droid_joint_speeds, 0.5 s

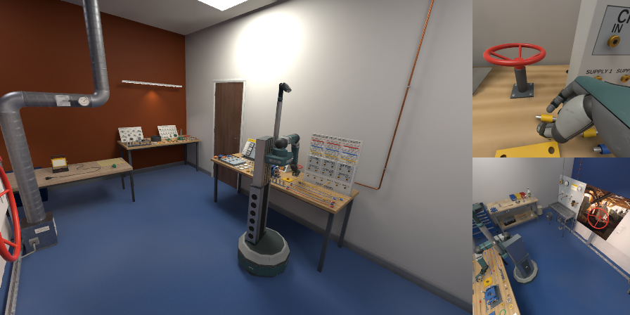R joints -85 82 87 -39 52, 75 615 848, -44 40 -80, 69 72 -2, 13, tips 15 27 124, 15 67 125, 6 44 74. Torso joints 857. Base. Camera 627 -1735 1711, -49 82 -28, 85 53 5

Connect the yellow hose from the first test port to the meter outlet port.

[0.04, 0.23, -0.36, 0.14, 0.00, 0.86, 0.000, 0.000, 0.000, 0.000, 0.000, 0.000, 0.000, 0.000, 0.000, 0.000, 0.000, 0.000, 0.000]
